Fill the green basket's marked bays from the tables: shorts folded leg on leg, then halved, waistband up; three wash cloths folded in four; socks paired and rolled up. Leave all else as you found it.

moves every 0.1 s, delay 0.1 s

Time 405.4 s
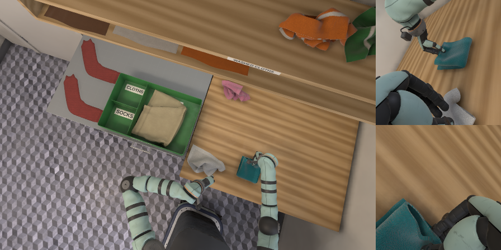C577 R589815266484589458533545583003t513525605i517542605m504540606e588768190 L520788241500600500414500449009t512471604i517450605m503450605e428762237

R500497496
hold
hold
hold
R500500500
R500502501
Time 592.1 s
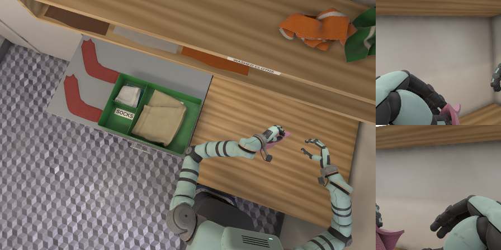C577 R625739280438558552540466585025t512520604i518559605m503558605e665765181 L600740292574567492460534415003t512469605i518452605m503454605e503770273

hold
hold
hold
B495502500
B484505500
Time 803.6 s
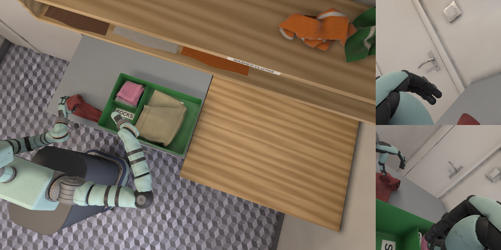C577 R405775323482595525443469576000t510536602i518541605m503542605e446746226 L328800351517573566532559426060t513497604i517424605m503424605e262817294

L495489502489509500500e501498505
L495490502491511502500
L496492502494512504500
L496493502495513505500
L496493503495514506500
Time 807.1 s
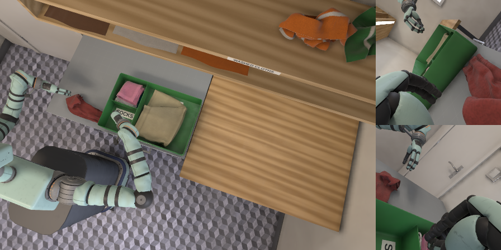C577 R405775323482595525443469576000t510536602i518541605m503542605e446746226 L320793364529595507408526529062t513498604i517424605m503424605e244797327

L498502502500515497500
L498502502500515498500
L497503502501515498500
L497503502501515497500
L498502502500514497500
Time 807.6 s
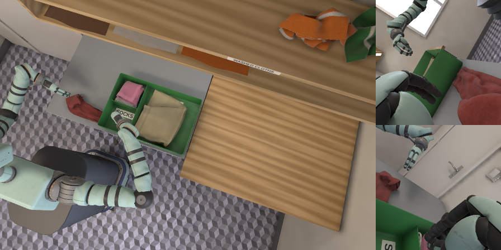C577 R405775323482595525443469576000t510536602i518541605m503542605e446746226 L319796366535594498422531555062t513498604i517424605m503424605e246793332

L498502501501513498500e509493509
L498503501501513498500
L498503501500513498500
L498502502500512498500
L498502501501511498500
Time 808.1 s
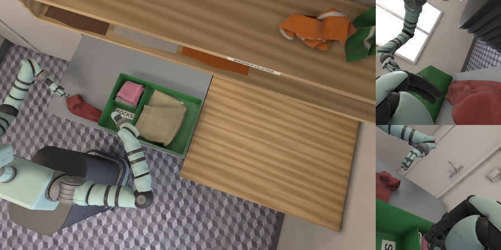C577 R405775323482595525443469576000t510536602i518541605m503542605e446746225 L319798367538592489441534573061t513498604i517424605m503424605e249788336

L499501500501507499500
hold
L499498499
hold
L499499499t500495500i500504500m500503500
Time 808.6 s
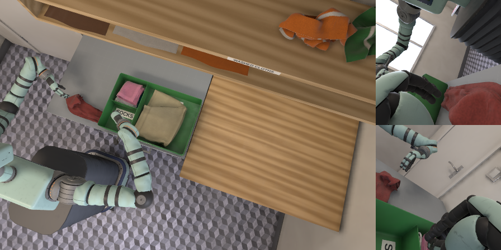C577 R405775323482595525443469576000t510536602i518541605m503542605e446746225 L319799367538591485450534579061t513498604i517424605m503424605e251786338

L499502499500502501500t500493500i500506500m500505500
L499506498500504502500i500506500m500505500
L499507497501504502500t500496500m500501500
L499508497501505503500t500489500i500507500m500504500
L499509498501505503500t500499500i501500500m500502500
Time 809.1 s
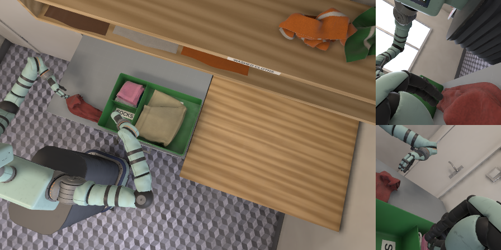C577 R405775323482595525443469576000t510536602i518541605m503542605e446746225 L318801366535592484453533582050t513491604i517430605m503428605e252785339

L499509498501505503500t500502500i500499500
L499509498501505503500
L499510498501505503500
L499509498501503502500
L499509498501502501500
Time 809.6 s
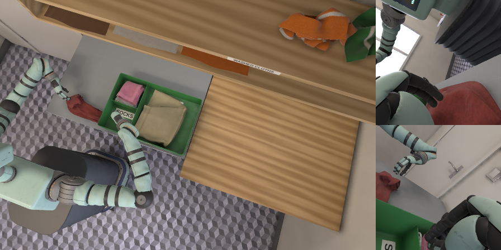C577 R405775323482595525443469576000t510536602i518541605m503542605e446746225 L318808366528594482459529587047t513490604i517431605m503430605e254784340

L499510498
L499510498
L500509498
L500508498
L500507499
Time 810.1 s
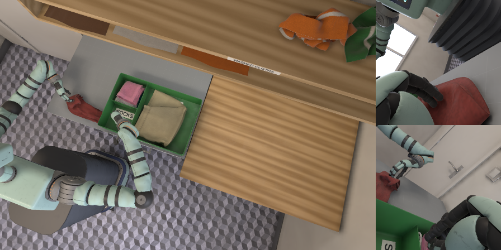C577 R405775323482595525443469576000t510536602i518541605m503542605e446746225 L318814365527595482460528588047t513491604i517431605m503430605e256786338

L500506499e507505496
L499504499
hold
hold
hold
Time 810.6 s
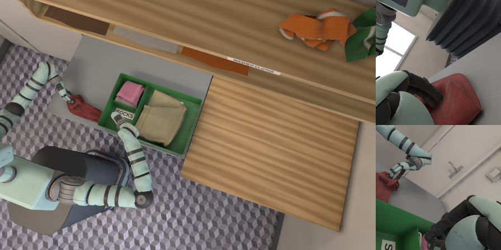C577 R405775323482595525443469576000t510536602i518541605m503542605e446746225 L319817365527595482460528588047t513491604i517431605m503430605e257788337

hold
L499500498
L500501498
L500501498
L500501498
hold
L499500498
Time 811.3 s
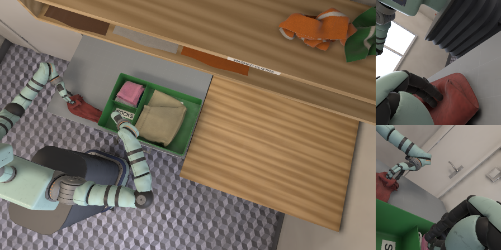C577 R405775323482595525443469576000t510536602i518541605m503542605e446746225 L319818364527595482460528588048t513491604i517430605m503430605e257789336

hold
Li501499501
Lt501497500i501503500m500503500
L500500498t500494500i500505500m500505500
Lm500505500
L500501497i500505500m500505500
L500500497t501496500i500505500m500505500
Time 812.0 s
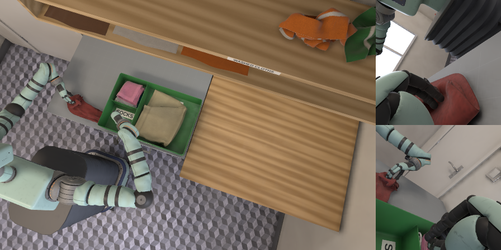C577 R405775323482595525443469576000t510536602i518541605m503542605e446746226 L319818364527595482460528588043t512489604i518433605m503433605e257789336

L501500497t501496500i500505500m500505500
L501500497t501496500i500505500m500505500
L500500497t500496500i500505500m500505500
L500500496t500496500i500505500m500505500
L500500496t500496500i500505500m500506500
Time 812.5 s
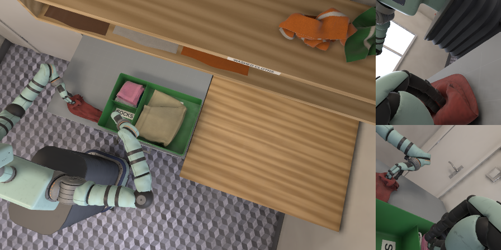C577 R405775323482595525443469576000t510536602i518541605m503542605e446746226 L320818363527595482460528588031t512484604i518440605m504441605e257790336

Rt500501499 L500500497t500496500i500505500m500506500
L500500497t500496500i500505500m500506500
L500500497t500496500i500506500m500506499
L500500497t500495500i500506500m500506499
Rt500501500 L500500497t500495500i500506500m500506500
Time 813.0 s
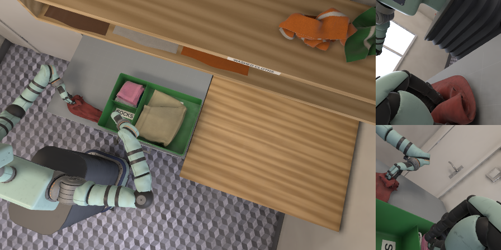C577 R405775323482595525443469576000t510536602i518541605m503542605e446746226 L320819361527595482460528588019t512479604i517447606m503448606e257791335

L500501497t500495500i500507500m500506500
L500501498t500494500i500507500m500506500
Lt500493500i500508499m500507499
Lt500492500i500509498m500508499
Lt501489497i500509497m500505497
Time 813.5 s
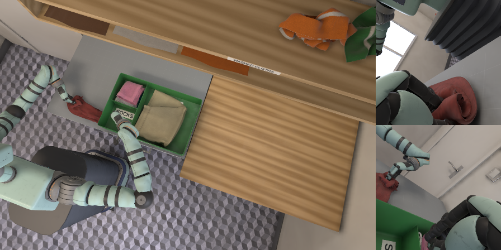C577 R405775323482595525443469576000t510536602i518541605m503542605e446746226 L321818360527595482460528587010t512476606i518454607m503453607e257791335

Lt502476491i498516493m501510495
Lt504465484i497521489m501514493
Lt504464482i496521488m501514493
L499501499t504464483i496519489
Li496520489
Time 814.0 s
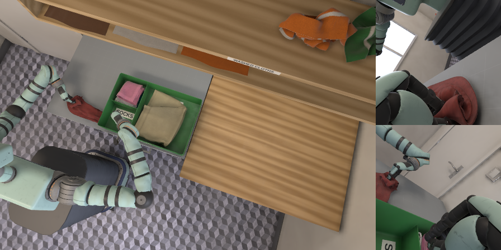C577 R405775323482595525443469576000t510536602i518541605m503542605e446746226 L321818360527595482460528587003t513474605i518460605m505457606e257791335

Rt499501500
Li497521488
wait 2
L499498499503498502500
L500495498507497503500i497521488
L500492497508497504500
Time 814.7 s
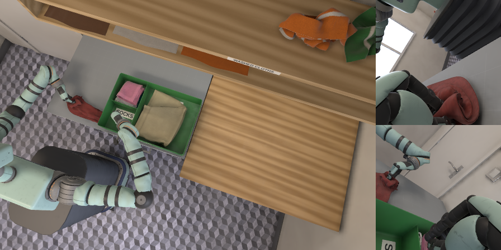C577 R405775323482595525443469576000t510536602i518541605m503542605e446746226 L320818360526596486458524588003t513474605i518460605m504457606e256791334

L500491497509496505500
L500491498509496505500
L499491498509496505500
L500491498510496505500
L500492497509496505500
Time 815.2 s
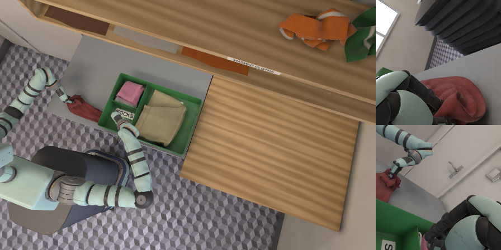C577 R405775323482595525443469576000t510536602i518541605m503542605e446746225 L321814360517598505450504587002t513474605i518460605m504458606e253792333

L500493497509495506500
L501494498509495507500
L501494497508495508500e503497503
L501493497508494508500
L501494497508494507500
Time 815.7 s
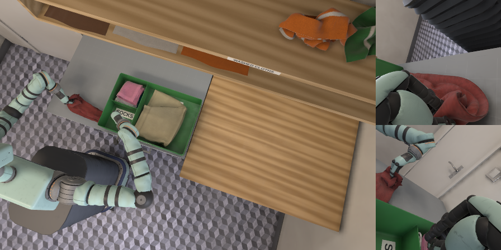C577 R405775323482595525443469576000t510536602i518541605m503542605e446746226 L321811359502597523443482580002t513474605i518460605m504458606e253791334

L501495497508495507500
L501496497508495507500
L501496497508495507500
L501496497508496507500
L501497498507496506500
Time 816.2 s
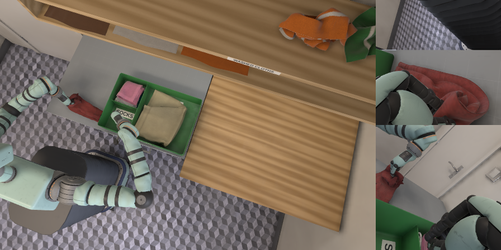C577 R405775323482595525443469576000t510536602i518541605m503542605e446746226 L322809358486592537440462570002t513474605i518460605m504458605e254788337

L501498498507496505500
L501498497506496505500
L500499498503497503500
hold
L499498499
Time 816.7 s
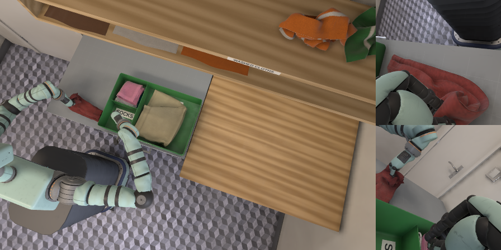C577 R405775323482595525443469576000t510536602i518541605m503542605e446746226 L322808358475586545439450562002t513474605i518460605m504458605e255784340

hold
L499498499501500500500
L499498499502498503500e505500500
L499498499503497505500
L500498498504496506500
L500498498505495506500
L501497498505495506500
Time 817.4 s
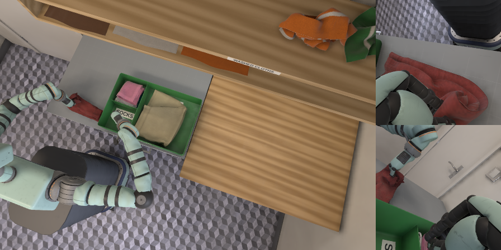C577 R405775323482595525443469576000t510536602i518541605m503542605e446746225 L322808358468582547440444557002t513474605i518460605m504458605e257782341

L501497497504494506500
L501498497504494507500
L501499497505495507500
L501499497505494507500
L501499497505494507500
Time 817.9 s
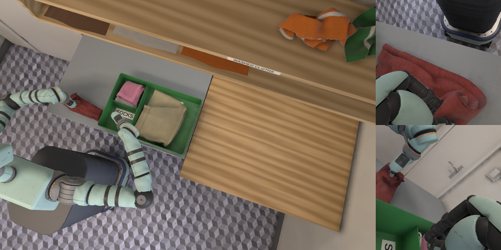C577 R405775323482595525443469576000t510536602i518541605m503542605e446746226 L323807357453572550443431545002t513474605i518460605m504458605e262775345

L502499497505494507500
L502499497504494507500e514479508
L502499497504494508500
L502500497504494508500
L503501496504494508500
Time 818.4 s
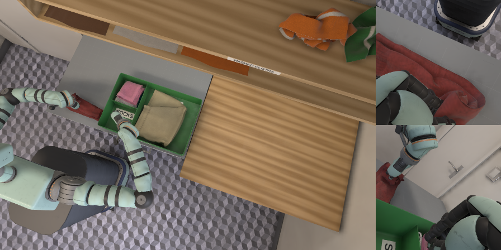C577 R405775323482595525443469576000t510536602i518541605m503542605e446746226 L324807355437559550449420531002t513474605i518460605m504458605e269765349

L503501495503493508500
L503501496503494507500
L504501496504494507500e521485499
L504501496503494506500e520486498
L504501496502495505500
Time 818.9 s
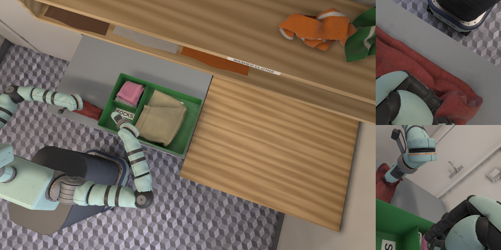C577 R405775323482595525443469576000t510536602i518541605m503542605e446746226 L326808353423545545459411519002t513474605i518460605m504458605e280757349

L504502495501496504500
L504502496501496503500
L504502496501496502500
L504501496501497502500
L502500497
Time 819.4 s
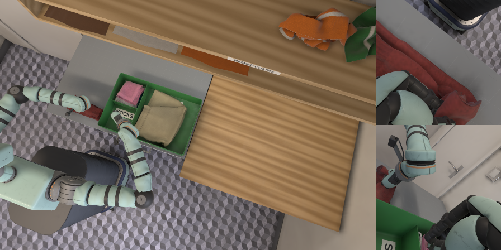C577 R405775323482595525443469576000t510536602i518541605m503542605e446746226 L329810351416537539465407514002t513474605i518460605m504458605e288755347

L500499499500499500500
hold
L499499499500500500500
hold
hold
